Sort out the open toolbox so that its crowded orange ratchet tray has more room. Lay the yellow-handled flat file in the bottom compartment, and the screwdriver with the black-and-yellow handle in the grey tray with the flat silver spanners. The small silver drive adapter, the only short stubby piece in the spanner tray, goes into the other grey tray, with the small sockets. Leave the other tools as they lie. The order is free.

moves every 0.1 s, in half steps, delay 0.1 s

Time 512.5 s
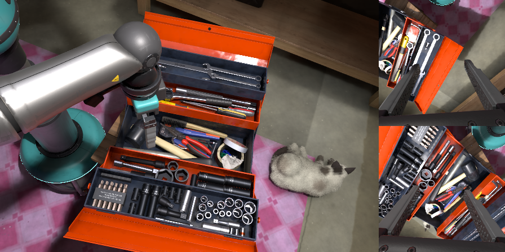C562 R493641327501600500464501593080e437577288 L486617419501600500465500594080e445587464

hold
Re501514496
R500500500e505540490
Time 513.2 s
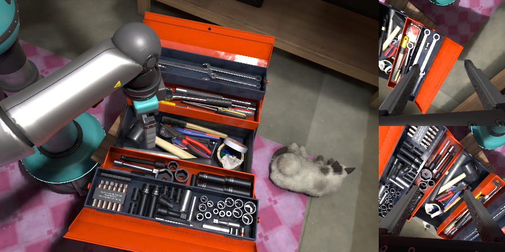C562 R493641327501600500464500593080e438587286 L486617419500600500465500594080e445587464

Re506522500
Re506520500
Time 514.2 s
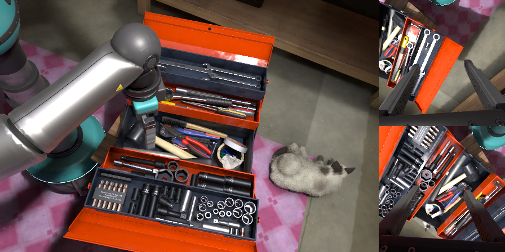C562 R493641327501600500464501593080e439595286 L486617419501600500465500594080e445587464

Re501502497
Re497504499
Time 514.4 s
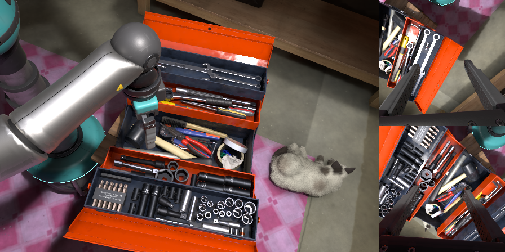C562 R493641327501600500464501593080e440595286 L486617419501600500465500594080e445587464

Re499502498
R499502503500500500462e502504499 L499500503
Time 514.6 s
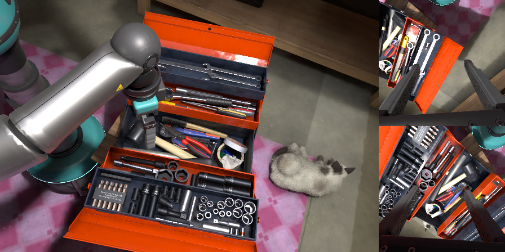C562 R493641327501600500464501593080e440595286 L486617419501600500465500594080e445587464

R500504513500496500500e508508504 L495500515e494490519
R503508527500492500500 L490500531e479480537
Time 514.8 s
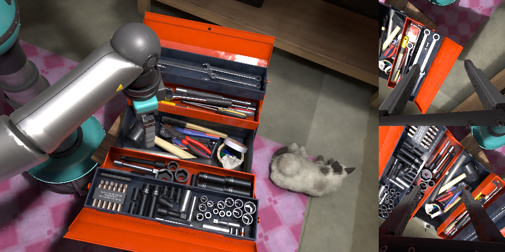C562 R493641327501600500464501593075e440596286 L486617419501600500465500594080e445587464

R505514549500484500500 L478500559e464472559
R503522569501476502500e544508523 L469500581e445468574
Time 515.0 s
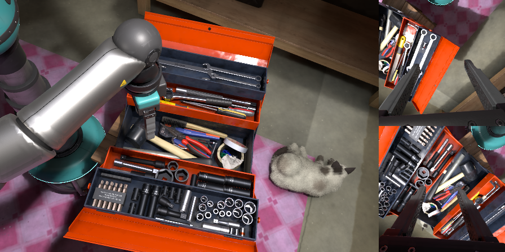C562 R493642331501600500460501592052e442597287 L484617424501600500465500594080e443585468

R504526585500470500500 L463498595e432466583
R508528601500466500500 L460498599e423464578
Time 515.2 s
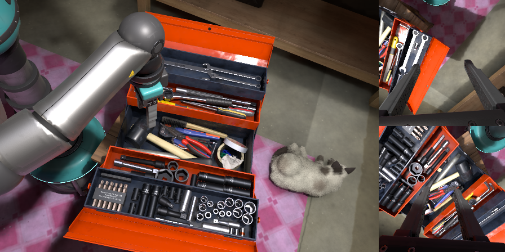C562 R494645338501600500452500588042e446598289 L480617433501600500465500594080e437581476

R508530601500466500500 L464500597e425470564
R506530597502468499500 L468500585e437488552
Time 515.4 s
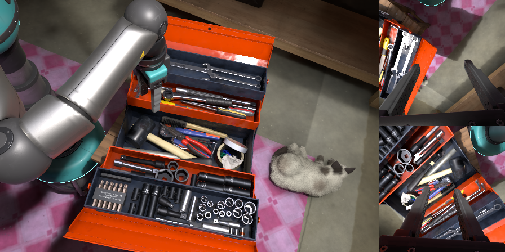C562 R495648350501600499441501580042e454599294 L476617444501600500465500594080e429577485

R506530595502468499500 L476498559
R508530597500468500500 L485500537
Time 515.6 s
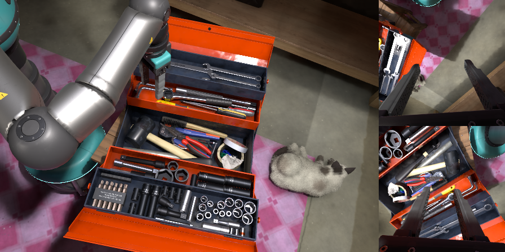C562 R495651361501600500431501572042e461600300 L473617453501600500465500594080e422576491

R508530597500466500500
R506530595501466502500 L499500503
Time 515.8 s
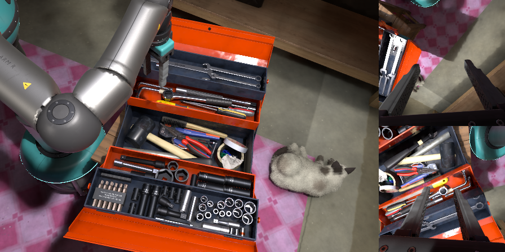C562 R496654369501600500425501566042e467602308 L472617455501600500465500594080e419576493

R507532593503466501500
R508538590502466499500
